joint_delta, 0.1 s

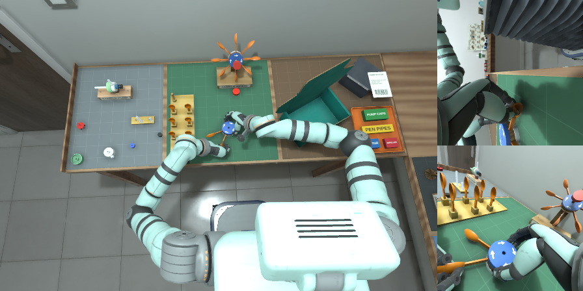R joints 72 30 -72 95 58 -59 91, 498 86 30, -14 37 -92, 94 35 0, 47, tips 12 8 104, 18 68 105, 4 67 105. L joints 22 40 -21 118 98 -81 -63, 420 120 18, 51 -26 -82, 43 90 -2, 0, tips 13 -34 104, 18 -42 105, 4 -42 105. Torso joints 225. Base. Camera 161 147 967, 27 -1 -96, -5 -100 0

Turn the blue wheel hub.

R497498499502496499503485t504539489i499473493m500486497 L510496496491499500501500t506466479i497523486m501512493 B500500500
